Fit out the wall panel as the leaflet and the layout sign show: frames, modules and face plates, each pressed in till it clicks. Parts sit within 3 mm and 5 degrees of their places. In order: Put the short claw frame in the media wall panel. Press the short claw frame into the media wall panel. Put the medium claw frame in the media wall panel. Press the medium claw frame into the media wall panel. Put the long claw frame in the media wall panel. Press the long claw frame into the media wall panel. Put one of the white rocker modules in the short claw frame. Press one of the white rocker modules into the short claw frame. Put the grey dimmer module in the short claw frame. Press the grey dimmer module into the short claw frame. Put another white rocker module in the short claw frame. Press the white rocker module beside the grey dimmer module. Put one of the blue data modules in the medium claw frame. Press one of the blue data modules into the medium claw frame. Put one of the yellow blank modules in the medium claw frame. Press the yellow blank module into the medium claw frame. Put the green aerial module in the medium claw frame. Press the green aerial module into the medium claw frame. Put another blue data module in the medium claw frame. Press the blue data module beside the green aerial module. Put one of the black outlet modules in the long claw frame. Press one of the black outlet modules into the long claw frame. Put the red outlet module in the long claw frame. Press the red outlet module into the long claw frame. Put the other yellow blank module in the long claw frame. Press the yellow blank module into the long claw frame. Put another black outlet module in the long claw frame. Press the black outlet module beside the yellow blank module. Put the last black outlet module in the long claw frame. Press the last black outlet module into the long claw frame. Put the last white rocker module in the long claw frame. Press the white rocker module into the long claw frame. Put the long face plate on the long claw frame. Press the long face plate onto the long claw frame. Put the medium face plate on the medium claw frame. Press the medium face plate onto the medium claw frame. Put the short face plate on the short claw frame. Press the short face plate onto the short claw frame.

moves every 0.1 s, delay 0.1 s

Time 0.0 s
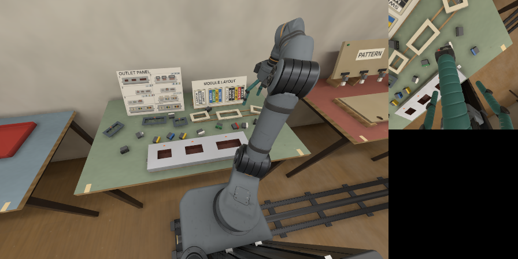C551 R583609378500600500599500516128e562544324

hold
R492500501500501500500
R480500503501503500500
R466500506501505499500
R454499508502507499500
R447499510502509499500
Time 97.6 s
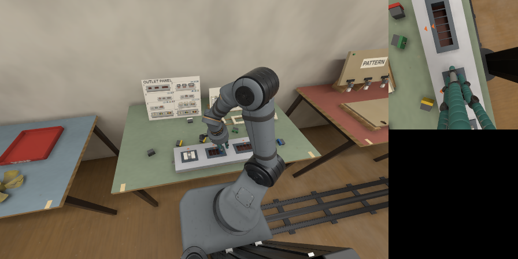C551 R545669347534594505560482422026e539549321

R502513500
hold
hold
R502499501
R501487502499497500500
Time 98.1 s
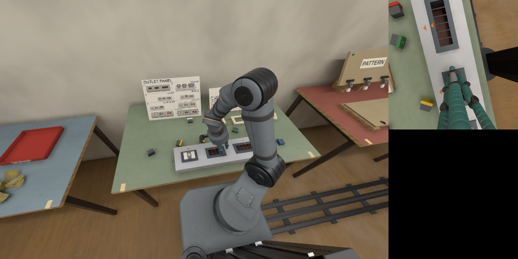C550 R545670348533594506560483422026e539550322

R494482508499484504500
R487486512498471508483
R484494517496463508500
R483499520495459506500
R482500519496458504500
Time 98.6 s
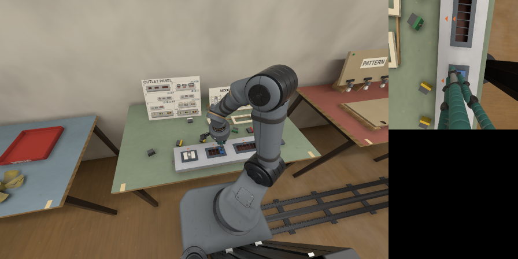C551 R541664353521597513586488451019e546545316

R482500516497457503500
R483500515498457502500
R483500516498456501500
R483500516497456500500
R483500515496456500500
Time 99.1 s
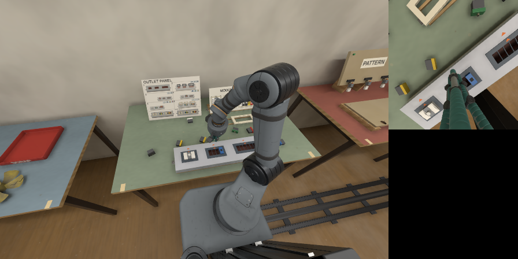C551 R532664362504599517595492529008e547545318

R483500515495456499500
R484501514495457498500
R483503515495457498500
R482505515495457497500
R484510513496460496500
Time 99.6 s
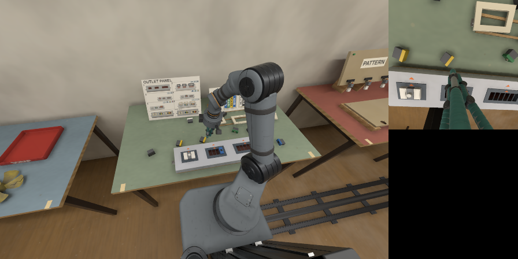C551 R522664370496600506544496590008e544549328

R486515511498464496500
R491516506499473497500
R497515502500483499500
R500509501500492500500
hold
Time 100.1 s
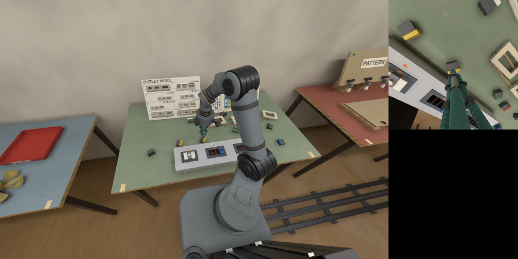C551 R517672375500600500488500599008e536556338

hold
hold
R500509500
R500517500500501500500
R500519500e497511507
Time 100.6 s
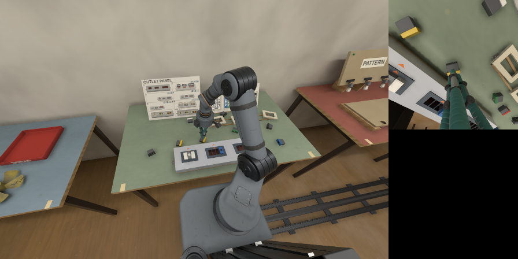C551 R516675375500600500486500599008e535557340

R500517500500501500500e498511506
R500512500e498508505
R500507502e499506504
R498504508
R497502514
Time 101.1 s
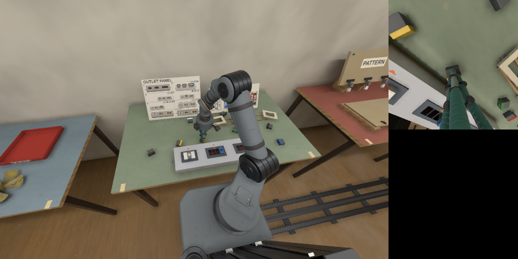C551 R516681376500600499487501599008e534562343

R498502512
R499501505
R500495501501500500500
R500489500501500501540
R501486499502500505540
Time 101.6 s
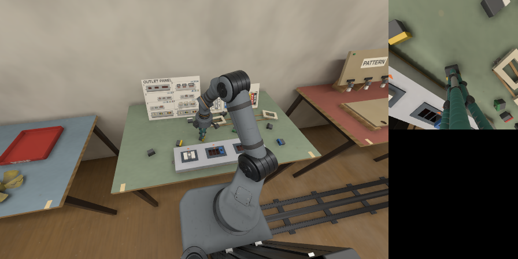C551 R516680379500600500487500599008e533562344

R503488499503500509540
R504489498504500511540
R503489499504500511540
R503490499504500511540
R503491499504500510500
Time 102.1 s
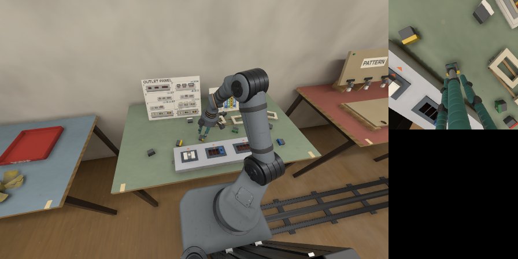C551 R517673379483598507488491599042e543557338

R502494500502500506500
hold
hold
hold
R497511500
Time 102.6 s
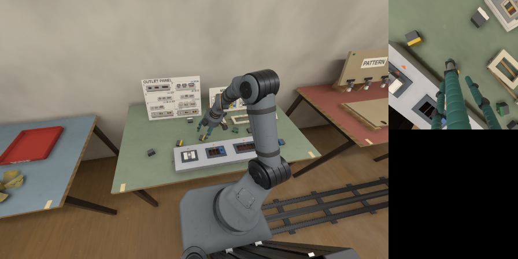C551 R518671378476597510489487599069e549556334

R494522500
R492527502
R493523502
R497513501
hold
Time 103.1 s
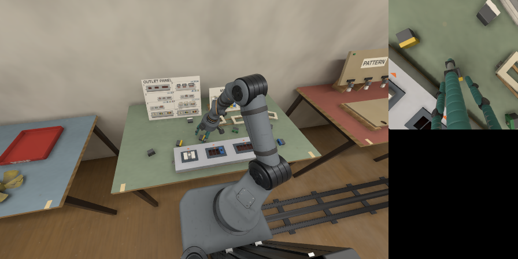C551 R515682379476597509489488599069e546563339

hold
R500499500500500500482
hold
hold
hold
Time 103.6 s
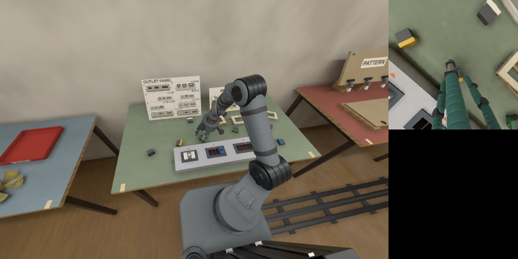C551 R515682379476597510489487599061e545563340

hold
hold
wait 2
R500489500500503500500
R500478500500509499500
R501474499499520498500
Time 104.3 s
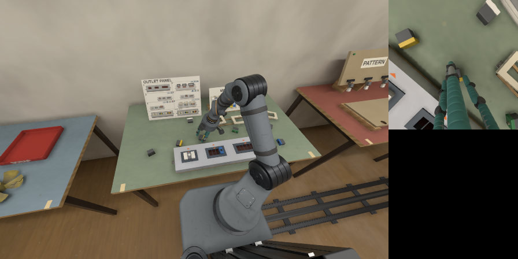C551 R515681379476597510491487599052e545562339

R501474499498530497500
R500475495498536497500
R500478491498539497500
R500482487497540498500
R501486484497542498500
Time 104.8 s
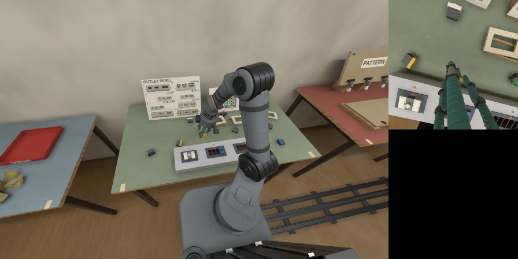C551 R515667377488598517544490589052e541549330

R501491481498542498500
R500494478499542499500
R500496477500543500500
R501498476500543500500
R500499474501543499500e492499491
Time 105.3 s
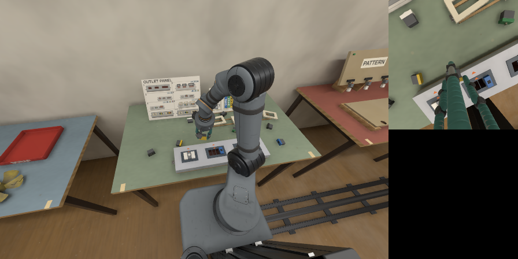C551 R515662366503598518594491532052e534544322

R499500473501542498500e494501493
R499500471502542498500e492502494
R498501470502541498500
R497504470502540498500
R496509472501536497500
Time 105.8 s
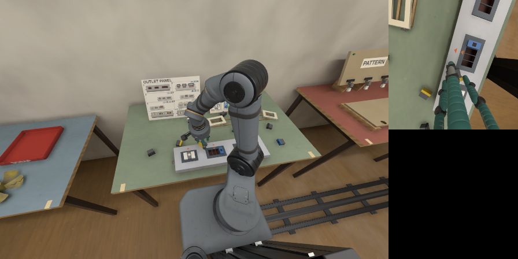C551 R514661351518598513589489455052e529544318

R497513481500526498500e482508507
R498515491500516499500e488509508
R501510496500508500500
R500504499500503500500
hold
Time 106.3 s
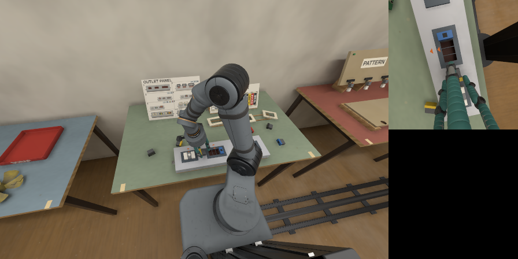C551 R513667342526597504561487422052e521547320

hold
R501506500
R503513500
R503515500
R503513500
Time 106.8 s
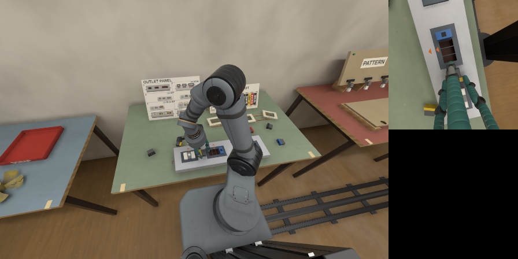C551 R513670342526597504561487422052e519548322

R504510501
R506506501
R508498501500500498500
R509491501500500497500
R510486502500500496500
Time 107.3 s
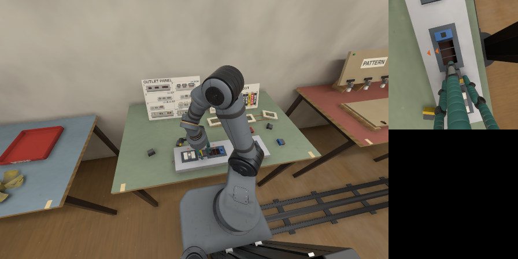C551 R515672342525597504561488422053e520549322

R511487502501500496500
R513491502501500497500
R515495503500500497500e511499498
R516500503500500497500
R515504502501500497500
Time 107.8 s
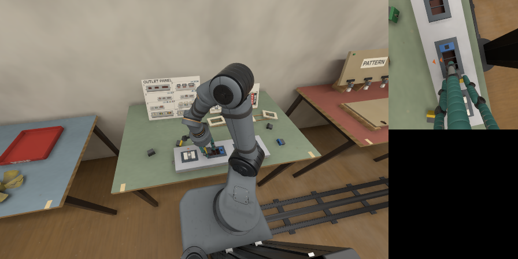C551 R522667343531595505560484422052e525547320

R508503502
R502501501500500499500
R500500500
hold
R499500500
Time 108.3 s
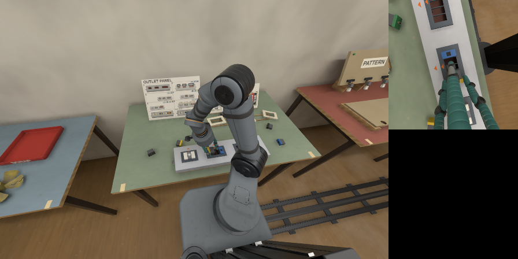C551 R526668344534594505560483422052e525548321

R493497499
R485495497
R477498496
R472504496
R479511497
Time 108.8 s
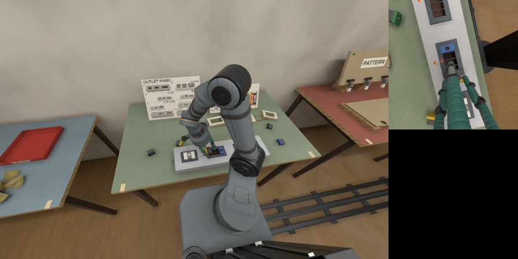C551 R520667343533594505560483422052e522548321

R489514499
R496510500
hold
hold
hold
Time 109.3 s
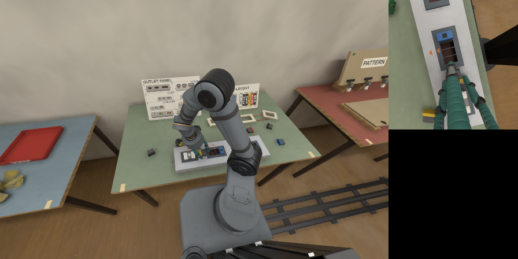C551 R514671342534594505560483422052e514551323

R501504499
R501508499
R503506500
R506504501
R508498501
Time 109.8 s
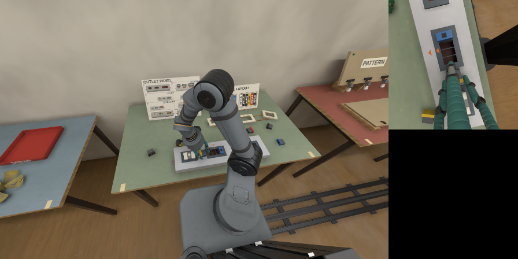C551 R514673342533594505560483422052e514552323

R511491502
R511487502
R512488501
R513492502
R514496503
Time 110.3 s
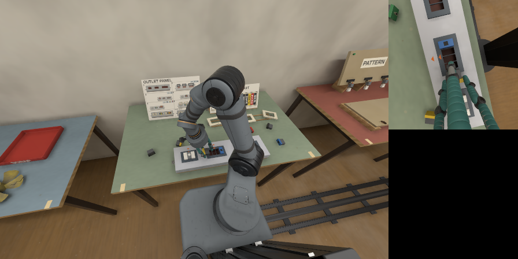C551 R519668343533594505560483422052e520548321

R509499502
hold
R500500500
hold
R499500500
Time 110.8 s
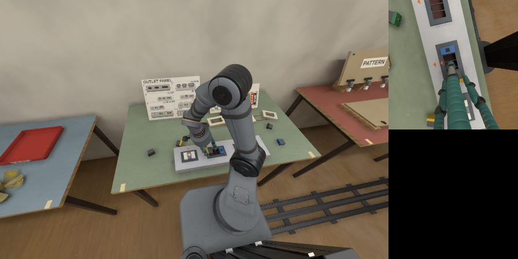C551 R523667343533594505560483422052e524548321

R492500499500500501500
R485501498499500503500
R481503497499500504500
R482506497499500504500
R487511498500500504500
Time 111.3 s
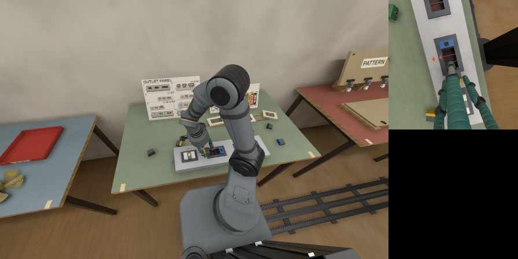C551 R518668343530595504560485422052e522548321

R493513499500500503500
R498509499
R500503500500500501512
hold
hold
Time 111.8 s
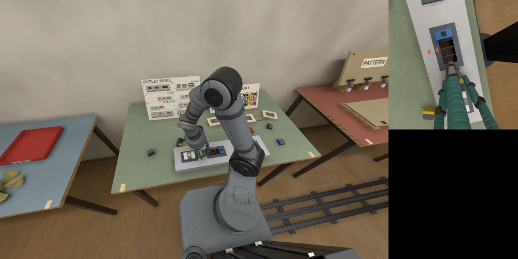C551 R514672342527596504561487422054e519550322

hold
hold
R499497500
R498494500
hold
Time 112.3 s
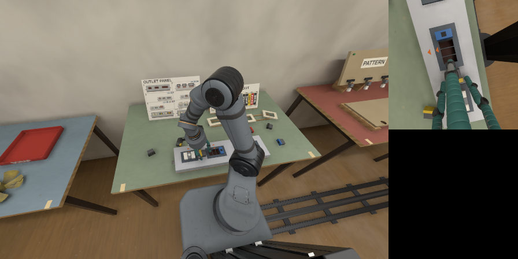C551 R514671342526596504561487422065e519550322

hold
hold
R500500500500499500500
R501499500500498500486
hold
hold
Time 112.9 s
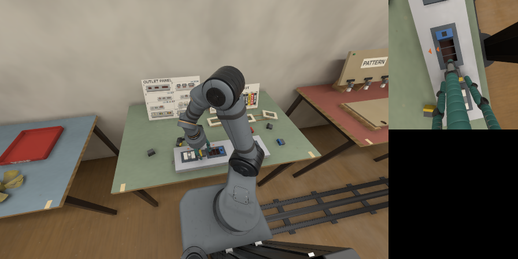C551 R514671342526596505562487423064e520549321

hold
hold
hold
R500502500500501500500
R501503500
R504503500
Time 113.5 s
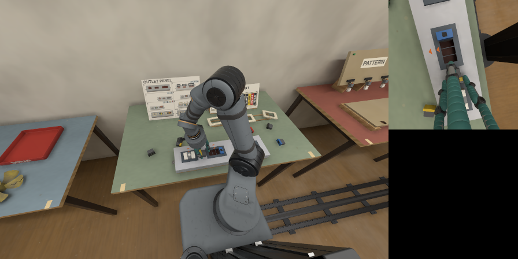C551 R514670342526596505562487422052e520549322

R508502501
R510498501500501498500
R510494502500501497500
R513492502500501496500
R515492503501500496500
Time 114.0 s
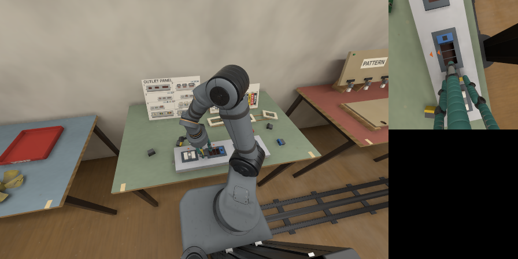C551 R517668343527596504561486422053e522548321

R517495503501500496500
R517499503500500496500
R517502503500500496500
R515504502501501496500
R509504501
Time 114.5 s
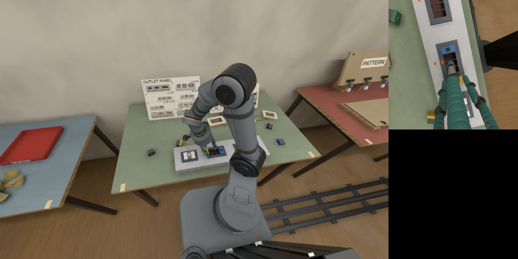C551 R523666344532595505560484422053e525547320

R503503501500500498500
hold
hold
R509498502500500500494
R517494503500500501500
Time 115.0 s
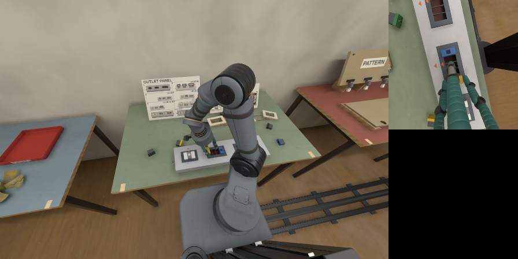C551 R525666344533594505560483422052e525547321

R527495504499500502500e531498494
R533499505499500503500e536500494
R530502504499500504500
R520503504500500503500
R508502502
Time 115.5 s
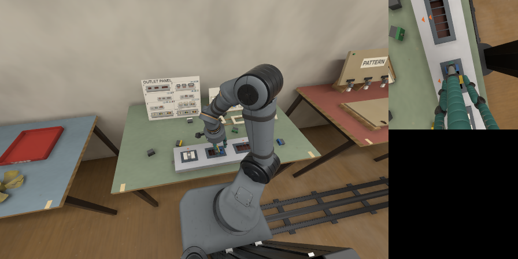C551 R539665346528596504561486422052e539546318

hold
hold
hold
hold
R501501501500500497500
R501502501500501495500
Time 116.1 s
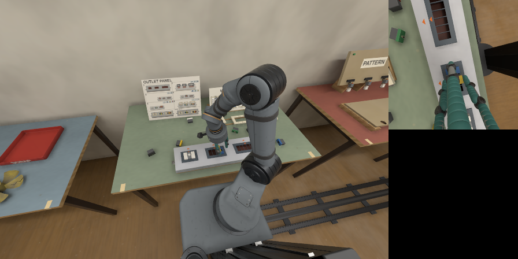C551 R540666346528596505561486422052e541546318

R500503501
R500504501
R500505500
R500506499
R500506500
